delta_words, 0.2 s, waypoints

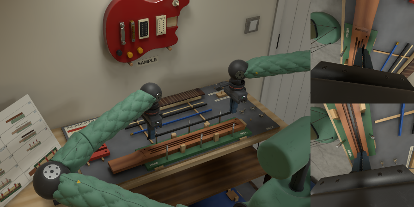R 342 1022 1411, -1 100 1, -43 -1 90, 4. L -27 1022 1233, 0 100 1, -44 -1 90, 4. Base. Camera 1150, -1 57 82, 100 1 0

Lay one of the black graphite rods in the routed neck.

R right 12 down 52 near 20 tipaway 0 close 4 L right 12 down 52 near 20 tipaway 0 close 4 B500500500
